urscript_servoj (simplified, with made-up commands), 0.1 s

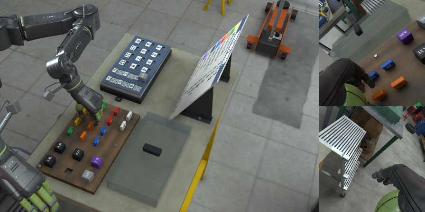R joints 114 36 -73 63 -104 94 -156, 597 -274 282, 0 0 -100, 100 0 0, 96, tips 15 -12 123, 21 106 124, 4 106 125, -13 107 122, -28 104 102. L joints 96 46 -87 123 61 -88 81, 464 147 37, -1 0 -100, -100 -8 1, 16, tips 15 -24 124, 15 -68 126, 7 -44 74, -10 -40 66, -22 -39 60. Torso joints 245. Camera 1019 -614 1138, -26 63 -73, 89 45 7
right: servoj([1.9929, 0.6346, -1.2670, 1.0980, -1.8084, 1.6379, -2.7145])
right: rq_move(0)
right: set_thumb([0.015, -0.012, 0.123])
right: set_index([0.021, 0.106, 0.124])
right: set_middle([0.004, 0.106, 0.125])
right: set_ring([-0.013, 0.107, 0.122])
right: set_little([-0.028, 0.104, 0.102])
left: servoj([1.6732, 0.8027, -1.5204, 2.1403, 1.0659, -1.5385, 1.4082])
left: rq_move(212)
left: set_thumb([0.015, -0.024, 0.124])
left: set_index([0.015, -0.068, 0.126])
left: set_middle([0.007, -0.044, 0.074])
left: set_ring([-0.010, -0.040, 0.066])
left: set_little([-0.022, -0.039, 0.060])
set_torso([0.245])

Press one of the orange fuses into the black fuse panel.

left: servoj([1.6476, 0.8045, -1.5335, 2.1482, 1.0333, -1.5256, 1.4219])
left: rq_move(227)
left: set_thumb([0.015, -0.028, 0.124])
left: set_index([0.015, -0.061, 0.125])
left: set_little([-0.021, -0.039, 0.059])
